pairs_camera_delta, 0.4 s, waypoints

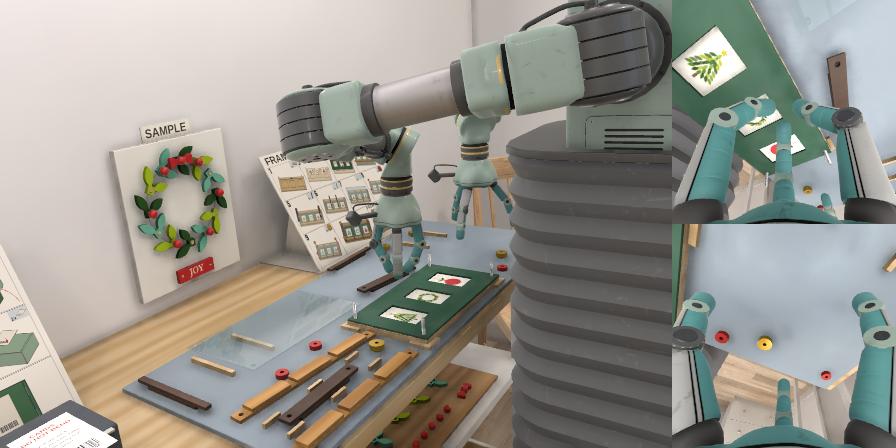R 317 -2 1349, 9 96 28, 60 -28 75, 142, tips 0 -82 146, 71 41 147, -71 41 146. L 119 83 1144, 5 95 31, -80 -14 58, 22, tips 0 19 147, 16 -10 147, -16 -9 146. Base. Camera 492, -9 -95 -28

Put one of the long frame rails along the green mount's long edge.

R: position x=+0 y=+0 z=+0 rotation rx=+0.1 ry=+0.0 rz=+0.0 thumb thumb_x=+0 thumb_y=+0 thumb_z=+0 index index_x=+0 index_y=+0 index_z=+0 middle middle_x=+0 middle_y=+0 middle_z=+0 | L: position x=-13 y=+8 z=-18 rotation rx=+0.0 ry=+0.5 rz=+0.1 grip=+20 thumb thumb_x=+0 thumb_y=+12 thumb_z=+0 index index_x=+10 index_y=-6 index_z=+0 middle middle_x=-11 middle_y=-6 middle_z=+0 | base forward=+0 left=+0 turn_left=+0.0
